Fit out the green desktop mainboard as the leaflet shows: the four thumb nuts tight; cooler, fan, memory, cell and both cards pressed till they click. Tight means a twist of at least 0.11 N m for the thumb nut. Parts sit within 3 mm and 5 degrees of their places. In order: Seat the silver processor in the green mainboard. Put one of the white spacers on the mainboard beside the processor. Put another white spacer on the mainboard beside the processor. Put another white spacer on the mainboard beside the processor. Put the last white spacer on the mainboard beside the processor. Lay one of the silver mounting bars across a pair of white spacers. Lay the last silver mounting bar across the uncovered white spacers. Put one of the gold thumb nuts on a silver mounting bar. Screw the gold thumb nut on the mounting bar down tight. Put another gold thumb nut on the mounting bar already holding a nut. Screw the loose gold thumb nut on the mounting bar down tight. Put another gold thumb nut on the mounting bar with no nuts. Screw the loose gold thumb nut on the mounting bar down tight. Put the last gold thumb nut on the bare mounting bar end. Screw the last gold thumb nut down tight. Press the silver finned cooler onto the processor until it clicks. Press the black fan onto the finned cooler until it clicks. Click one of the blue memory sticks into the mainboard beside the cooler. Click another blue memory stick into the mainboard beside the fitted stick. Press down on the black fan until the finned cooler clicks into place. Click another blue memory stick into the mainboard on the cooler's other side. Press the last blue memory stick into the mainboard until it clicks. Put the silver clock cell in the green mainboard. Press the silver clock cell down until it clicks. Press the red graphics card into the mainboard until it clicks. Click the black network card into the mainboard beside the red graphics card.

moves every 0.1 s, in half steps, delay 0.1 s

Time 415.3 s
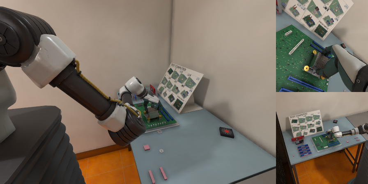C524 R517609414501600501597499523049t514515624i523579625m505579626r490543556l478542551e487566327

hold
R498514496
R496506497
R496498497
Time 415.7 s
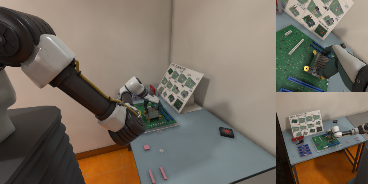C524 R517609414501600501597499523049t514514624i523578625m505579625r490543556l478542551e487566327

R497492499
R497492499
hold
R496492497
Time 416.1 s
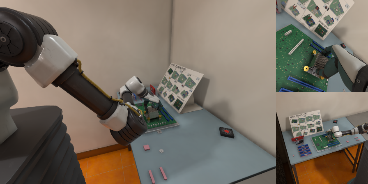C524 R517609414500600500597500523050t514514624i523578625m505579625r490543556l478542551e487566327

hold
hold
R497494499
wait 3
Rt502530493i499485497m500485496
Rt500505500i500497500m500497500
Rt500498500i500502500m500502500
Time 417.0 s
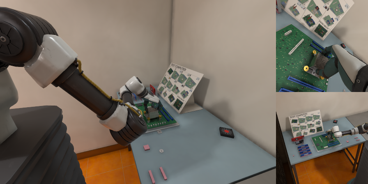C524 R517609414500600500597500523050t515514624i523579625m505579626r490543556l478542551e487566327

Rt500497500i500504500m500503500
Rt500491499i500507500m500507499r500499501l500499501
Rt500488499i500512500m500512499r500499502
Rt500493500i500506500m500507500r500498506l501498505
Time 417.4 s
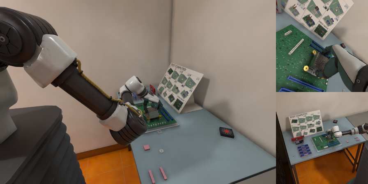C524 R517608414500600500597500523063t514507624i524585625m506585625r490542556l478541551e487566327

Rt501500501i500501500m501501500r500499504l501499503
Rr500499507l501499505
Rl500499504
R497496499r500499503l500499504
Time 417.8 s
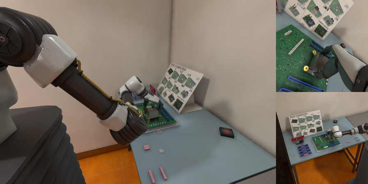C524 R517608414500600500597500523070t515504625i523589626m506589625r490541563l479539557e487566327

Rt500501500r500500502
R497492499
R497482499
R497468499t500499500i500501500m500501500
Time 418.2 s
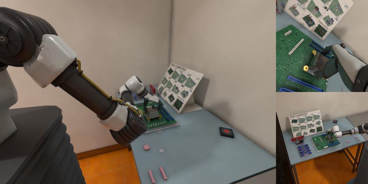C524 R517608414500600500597500523069t515505625i523589626m507589625r490540566l478539559e487566327

R498452501
R500444500
R500444500
R497454499
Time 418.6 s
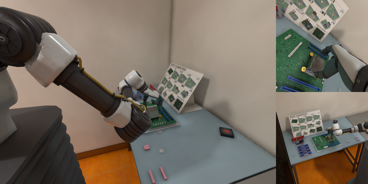C524 R517599414500600500597500523070t515504625i524589626m507590625r490541566l478539560e491563328

R497474499
hold
R498496501
hold
